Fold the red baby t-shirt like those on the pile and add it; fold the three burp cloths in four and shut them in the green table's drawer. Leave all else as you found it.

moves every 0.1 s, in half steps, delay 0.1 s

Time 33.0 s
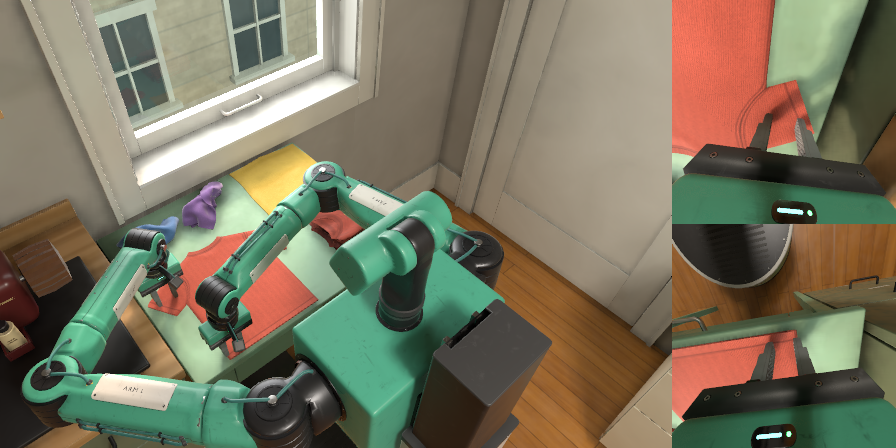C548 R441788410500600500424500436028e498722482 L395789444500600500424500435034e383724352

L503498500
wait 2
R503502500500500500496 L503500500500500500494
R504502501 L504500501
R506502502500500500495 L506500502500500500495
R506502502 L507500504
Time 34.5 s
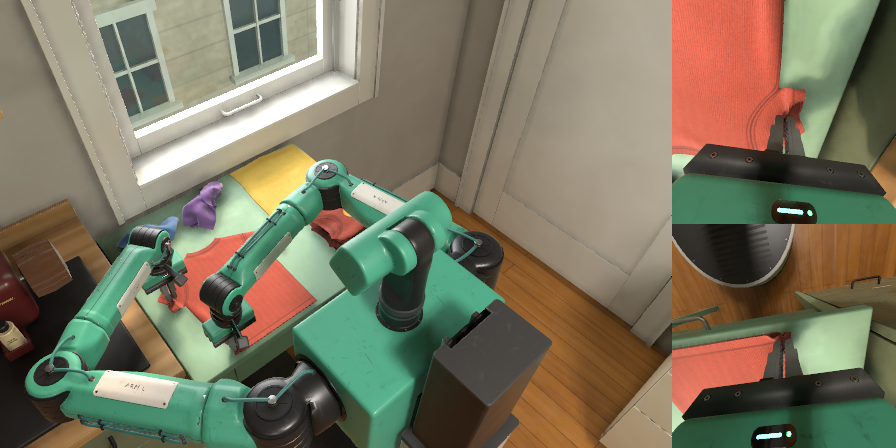C548 R443788411500600500424500435005e500722484 L397789446500600500424500436004e383724354

hold
L503500500500500500490
hold
hold
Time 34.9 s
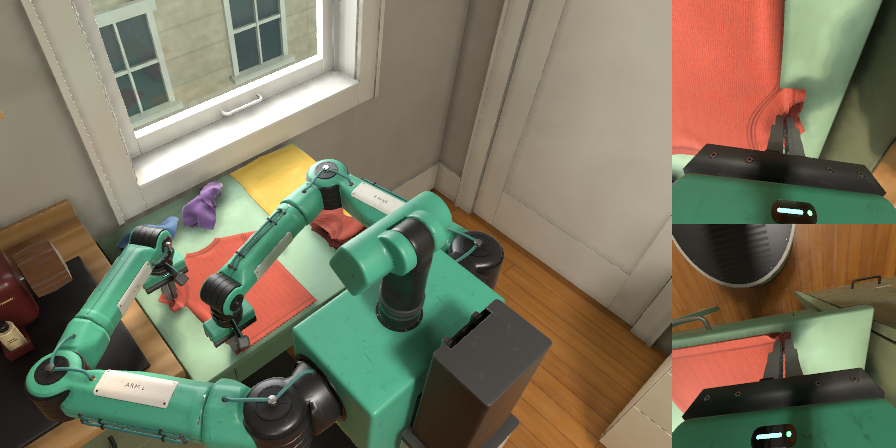C548 R443788411500600500424500435005e500722484 L397789446500600500424500435004e383724355

R506492502499500502500 L509478505497500503500
R507482504496500505500 L513456509496500505500e503472524
R509476505495500506500 L518446513496500507500
R510476506493500508500 L521450513495500509500
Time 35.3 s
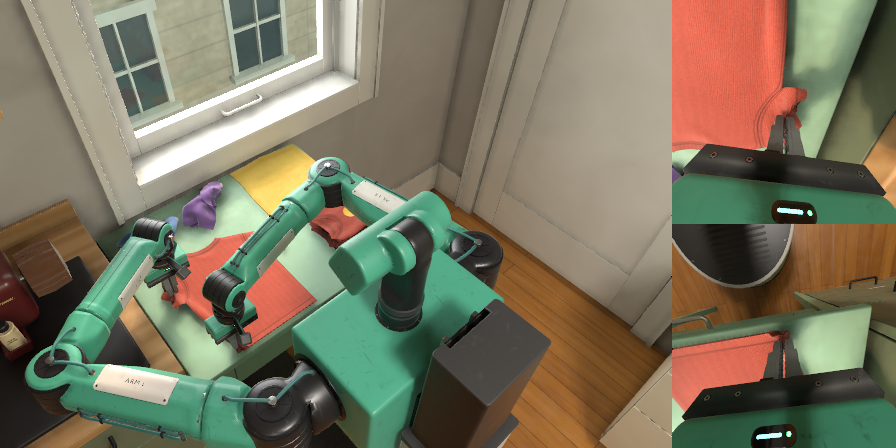C548 R444786412498600498424497435005e501721486 L399783448498600498424497435004e383721357

R510480506493500508500 L521460513492500509500
R509482508492500509500 L521466515491500508500
R512486508491500511500 L526474519492500509500
R515488510491500511500 L529478522491500511500
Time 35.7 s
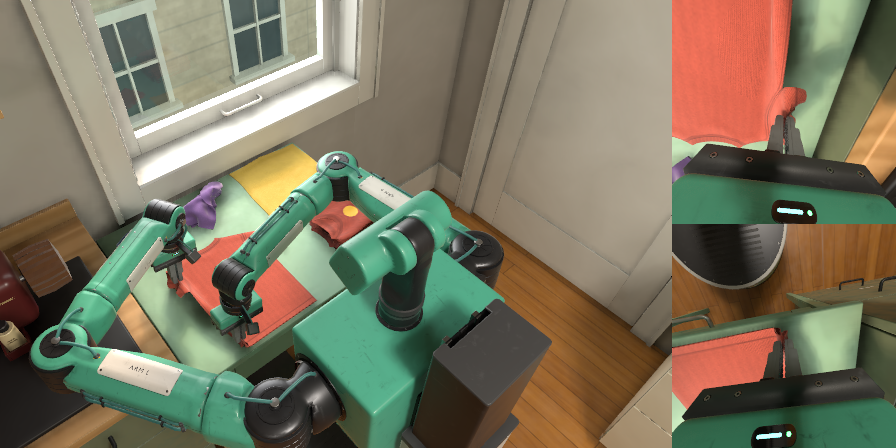C548 R446782414492599493424489436005e506721490 L403775451492599493424489436004e385716364

R516490512491500511500 L530478523490500512500
R518490513490500512500 L533480526490500512500
R519492514488500514500 L536484529488500514500
R521492515487500515500 L539486531488500516500
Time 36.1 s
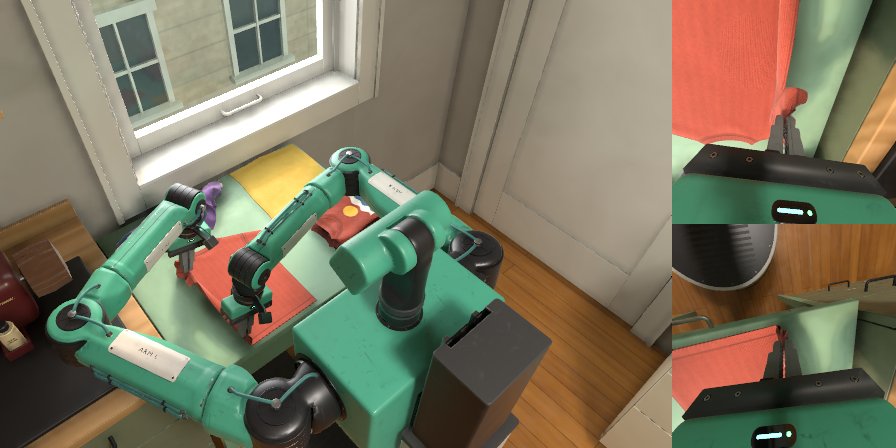C548 R449780416483597485426478437004e513723497 L410771457483598485426478437004e389712375

R523494517486500517500 L542488534487500518500e542464573
R524496515486500517500e559518535 L542492531486500517500e548448573
R516498509491500511500e540510521 L526494519491500511500e536464550
R506498502e515504507 L509498505
